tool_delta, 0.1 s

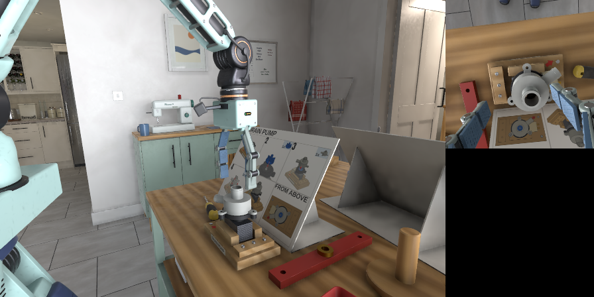R 24 186 572, -1 100 0, -57 0 82, 95. Base. Camera 374, -1 20 98, 100 4 0

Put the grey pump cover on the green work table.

R495507500500500552500
